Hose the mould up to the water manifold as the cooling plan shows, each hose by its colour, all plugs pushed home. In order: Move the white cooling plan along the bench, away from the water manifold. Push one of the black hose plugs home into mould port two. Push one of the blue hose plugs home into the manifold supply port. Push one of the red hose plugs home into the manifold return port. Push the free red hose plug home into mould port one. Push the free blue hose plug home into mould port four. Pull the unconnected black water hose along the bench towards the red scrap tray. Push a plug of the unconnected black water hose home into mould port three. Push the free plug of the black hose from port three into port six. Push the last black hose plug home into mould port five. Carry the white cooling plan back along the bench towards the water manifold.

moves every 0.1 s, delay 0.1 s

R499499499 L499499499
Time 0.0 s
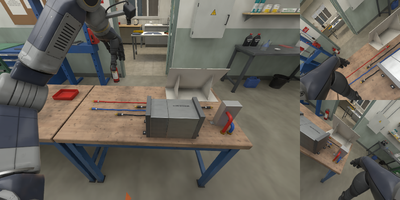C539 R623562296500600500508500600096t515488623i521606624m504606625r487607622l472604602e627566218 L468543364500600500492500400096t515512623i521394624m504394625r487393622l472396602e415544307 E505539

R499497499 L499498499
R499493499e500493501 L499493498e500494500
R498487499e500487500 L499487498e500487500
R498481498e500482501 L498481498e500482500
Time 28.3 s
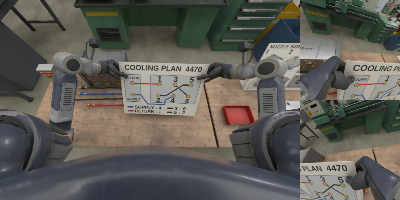C566 R562614330424565490519537591000t515540623i517553625m503552624r487551622l473551610e605607241 L470614334574565484512463408000t516459624i521447625m503447625r488448622l473449610e409618258 E500566

Lt501475489i501517492 B507476499
Li503519491 B505482499
Rt500525489m502491495r501495498 B503488499
hold
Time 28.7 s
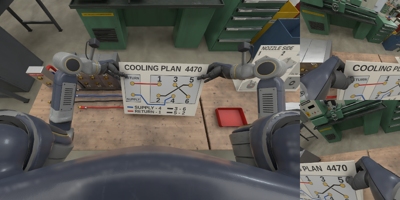C566 R561615330425565490519537591000t515540623i517553625m503552624r487551622l473551610e605608241 L470614334574565484512463408000t515459624i518447625m503447625r488448622l473449610e409618258 E500566

Lt501475488i500516493r500505497
hold
Li497513494
Rt500526487r501493497 Li493509496m501506497
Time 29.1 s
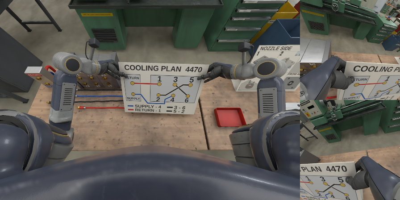C566 R562614330425565490519536591000t515540624i518552624m505552624r487552622l473551610e606608242 L470614334575565484512463408000t516460624i527448625m504447625r487447621l473449610e410618258 E500566

hold
Lt503474488i496513494
Lt503475489i497516493m501507496
hold
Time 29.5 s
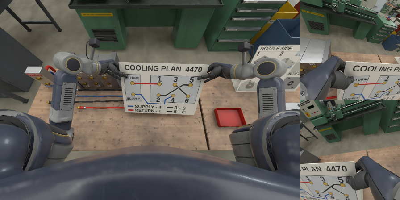C566 R562614330425565490519537591000t515540624i518552625m505552624r487551622l473551610e605607241 L470614334574565484512463408000t515459624i522446625m504446625r487447622l473449610e410618258 E500566

hold
R500499504 L500499504
R502500511 L502500510i499517492
R504500518 L504500516
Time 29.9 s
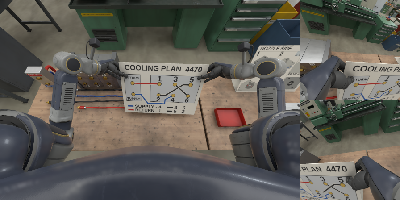C566 R562614331425565490519537591000t515540624i518552625m505552624r487551622l473551610e606607242 L471614335575565484512463408000t514459624i520447625m505446625r487447622l473449610e410618259 E500566

R505500523500500500500 L504501521500499500500
R505500529 L505501527
R506501534500500500500 L505501532
R508501540e508483535 L507501538500498500500e496483532
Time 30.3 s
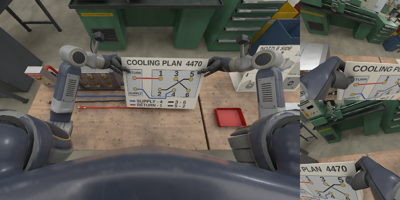C566 R564615341425565489519537591000t515540624i518552624m505552624r487551622l473551610e609604251 L473615344575565484512463408000t514459624i521447625m505447625r487447621l473449610e408614267 E500566

R509501545500500499500e506480539 L508501543
R510501547500499499500t499526488e502480542 L508501544
R510501547e497481542 L508501544501498501500
R509501545e494481540 L507501542
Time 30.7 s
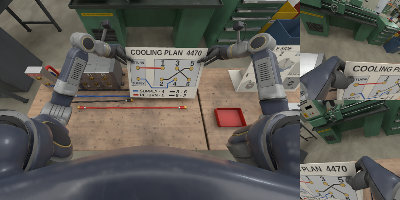C566 R567616358425565488518537591000t515540624i518552624m505552624r487551622l473551610e611597268 L476616360575564484513462408000t515459624i521447625m505447625r487447621l473449610e408607282 E500566

R508501541e491482537 L506502538
R507506532501500500500e489487530 L505508530
R505512523e489492523 L503514521501498500500t504475488
R503516512 L501516511
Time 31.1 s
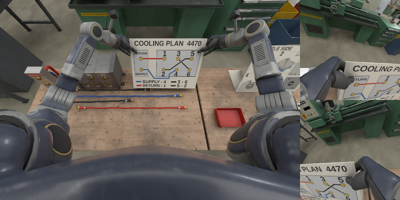C566 R571618378425565487516537592000t515540624i518552624m505552624r487551622l473551610e607589283 L480618379575565485514463408000t515459624i521447625m505447625r487447622l473449610e413600293 E500566

R501516504500501499500 L499516503
R501512499 L498512499
R500507498 L498508498
R500503498
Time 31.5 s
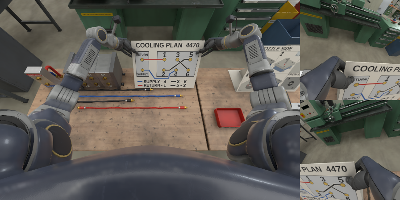C566 R572624382425565487516537592000t515539624i518552624m505552624r487551622l473551610e604590286 L481624382575565487515463408000t515459624i521447625m505447625r487447621l473449610e415601293 E500566

hold
hold
R500501501
hold
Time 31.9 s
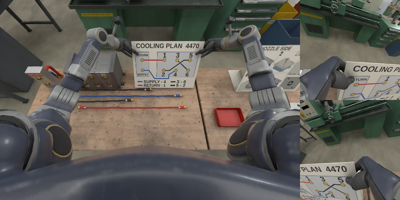C566 R572625383425565487516536592000t515539624i518551624m505552624r487551622l473551610e604591287 L481625383575565487515464408000t515460624i521447625m505447624r487447621l473449610e415601294 E500566

R499499499 L499500500500500500500
hold
hold
R500500499
